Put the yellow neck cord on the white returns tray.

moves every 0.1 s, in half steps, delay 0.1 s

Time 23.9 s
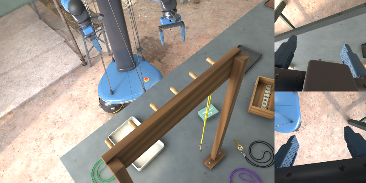C552 R417707493519598491531485406094e372674567 L517706480505593464600498509094e484674572

hold
B501500501
B504500501
B510500501
B516500500
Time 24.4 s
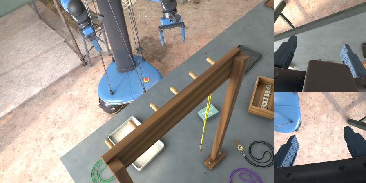C552 R417707492519598491531485406094e372674565 L518706479505593464600498509094e484674571

B523500499
B528500499
B532500499
B535500499
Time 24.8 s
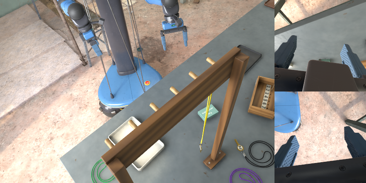C552 R420707480519598491531485406094e374674553 L520706467505593464600498509094e486674558

B537500500
B538500500
B539500499
B539500499
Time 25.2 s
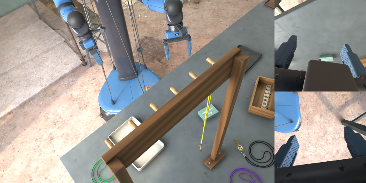C552 R422707463519598491531485406094e377674537 L522706450505593464600498509094e489674542

B538500500
B536500500
B534500500
B530500500
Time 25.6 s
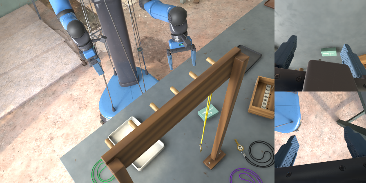C552 R424707449519598491530486406094e379674524 L524707436505593464600498509094e491674530

B526500500
B521500499
B517500499
B511500500
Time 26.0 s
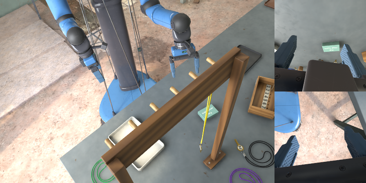C552 R426707438519598491530486406094e381674511 L526707424505593464600498509094e493674516

B505500500
hold
hold
hold
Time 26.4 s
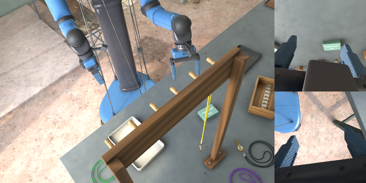C552 R426707436519598491530486406094e381674510 L526706423505593464600498509094e493674515

hold
hold
L500494492499506496500
L503486485498516492500
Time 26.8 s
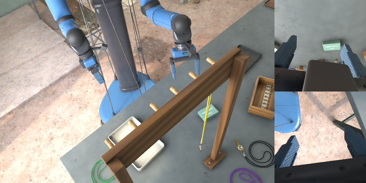C552 R426707437519598491530485406094e381674510 L526706423505593464600498508094e493674515

L503474477499526486500
L504466471498532482496
L504458462497538478500
L503454458499544474491
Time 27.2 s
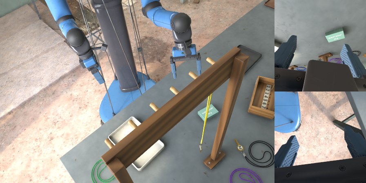C552 R426707437519598491530485406094e381674510 L527700418508592462598486487094e495674511

L505452456498546472500
L503452456498544472486
L501450457500544473500
L503448456500544473494
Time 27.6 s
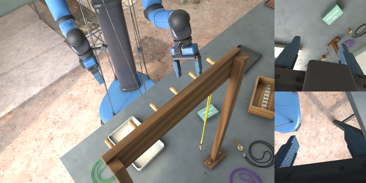C552 R426707437519598491530485406094e381674510 L528688407514589457580465452080e497672500

L501448457500544471500
L501448457500544469494
L501446457500542469500
L500446459502542471493
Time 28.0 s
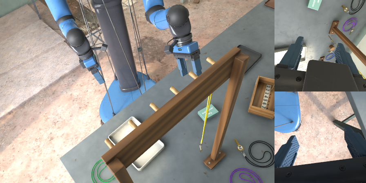C552 R426707437519598491530485406094e381674510 L528677397518586452551450430068e499669491

L500446459502542469500
L498446460502542469495
L496444460504542469500
L498442460503540467495
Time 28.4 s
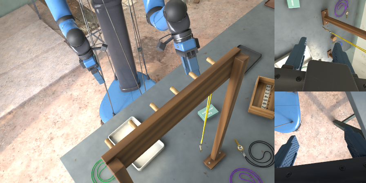C552 R426707437519598491530485406094e381674510 L528665388522582447513444418056e500665481

L498442460503540467500
L496442460503540467497
L494440462503540467500
L494438462505538466500
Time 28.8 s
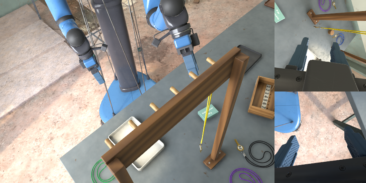C552 R426707437519598491530485406094e381674510 L527654380525578443478447418048e500661474

L494438462505538464500
L494438462505538464500
L493436465505538464500
L493436465504536462500
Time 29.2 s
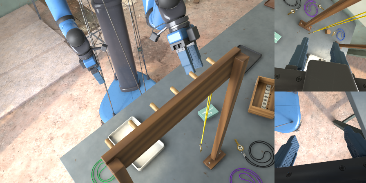C552 R426707437519598491530485406094e381674510 L526638371528573437439463430048e500653463

L491436465506536462500
L491434467506534462500
L491440469505532464500
L492446473506528468500
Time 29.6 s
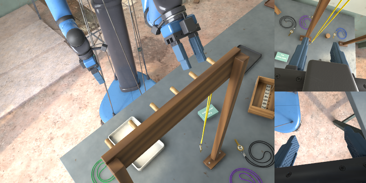C552 R426707437519598491530485406094e381674510 L524626364531568433418484446048e499648456

L496458480503520477500
L498472488503514485500
L497486495500508492500
hold
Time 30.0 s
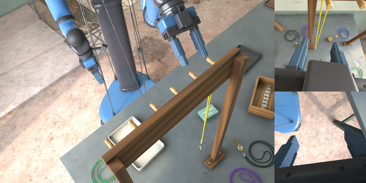C552 R426707437519598491530485406094e381674510 L523618360532565431409500458048e498642451

L500500502500500500500
hold
L502502500
L505510493
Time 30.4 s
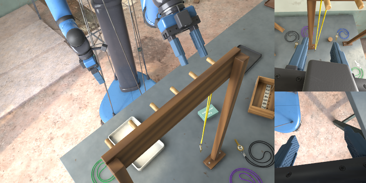C552 R426707437519598491530485406094e381674510 L523618361532565431409500458048e499642451

L507520484500500500497
L513534475
L519548465
L522552461
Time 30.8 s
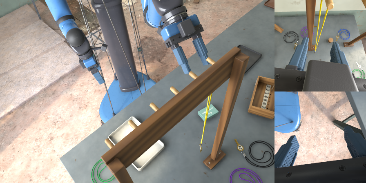C552 R426707437519598491530485406094e381674510 L525624356532565431409500458047e499643452

L523550456
L523538456
L521526457498500500460
L517514464498500500460
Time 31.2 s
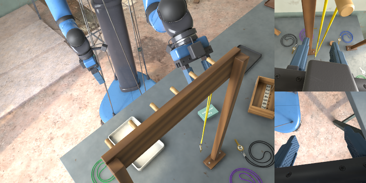C552 R426707437519598491530485406094e381674510 L531634345532565431409500458031e502642451

L513506473500500500469
L505500485
hold
hold
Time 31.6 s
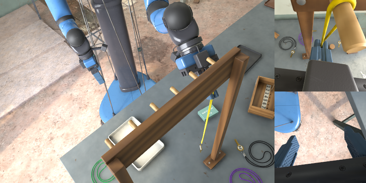C552 R426707437519598491530485406094e381674510 L532635341532565431409500458003e503639449

L500500502
hold
hold
hold
L495496505500502500500
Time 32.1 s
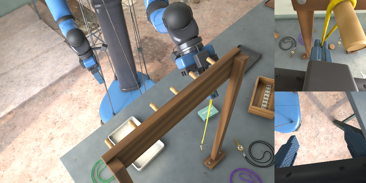C552 R426707437519598491530485406094e381674510 L533635342532565431409500458002e503639449

L488490513502502500500
L479484525502504502500
L471476535502506502500
L464472542504508501500
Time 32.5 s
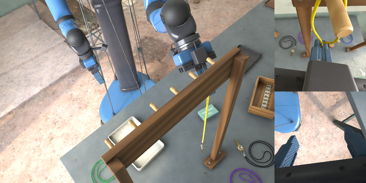C552 R426707437519598491530486406094e381674510 L529633345530566431408500460002e501641451

L460470545504508501500
L460470545502508502500
L460470545502510502500
L456472542504512501500
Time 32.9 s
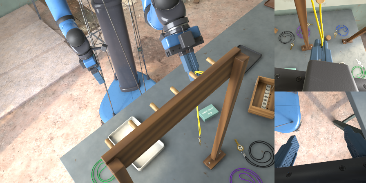C552 R426707437519598491530485406094e381674510 L521627355525567430406500466002e499644453

L449476537504512499500
L434482528502514500500
L422488517502514502500
L419498503502514502500
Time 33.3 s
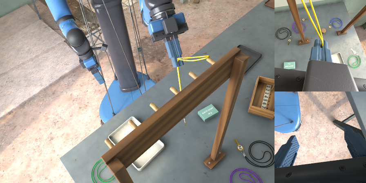C552 R426707437519598491530486406094e381674510 L510622362519568429403501474002e495645453

L424504489502512500500
L432514478502512500500
L440518470500514502500
L444522467500514502500
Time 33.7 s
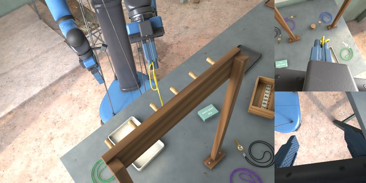C552 R426707437519598491530485406094e381674510 L492624359511570429401501485002e487644452

L445522465500512500500
L444522465500510500500
L444520469500508500500
L455518473500508500500
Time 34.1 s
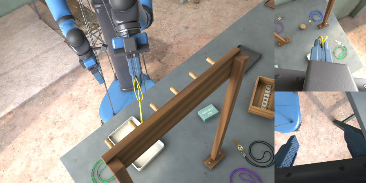C552 R426707437519598491530485406094e381674510 L480629352505570429400500493002e483642451

L467512480500506500500
L481506490500504502500
L493502495500504502500
L498500500500502500500
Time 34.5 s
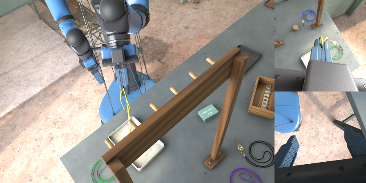C552 R426707437519598491530485406094e381674510 L473631348502571429400500497002e481641450

L500500502
hold
hold
hold
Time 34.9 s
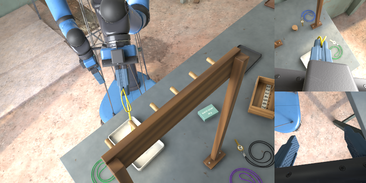C552 R426707437519598491530485406094e381674510 L473631348502570429400500498002e481641450

hold
hold
hold
hold
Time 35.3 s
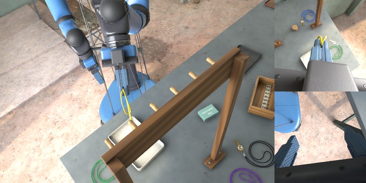C552 R426707437519598491530485406094e381674510 L473632348502571429400500498002e481641450

hold
hold
hold
hold
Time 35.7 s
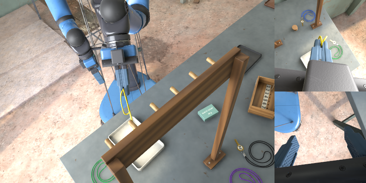C552 R426707437519598491530485406094e381674510 L473632348502571429400500498002e481641450

hold
hold
hold
hold
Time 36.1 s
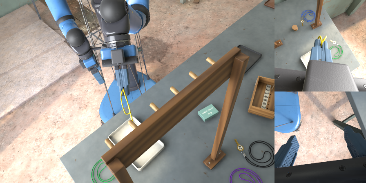C552 R426707437519598491530485406094e381674510 L473632348502571429400500498002e481641450

hold
hold
hold
hold
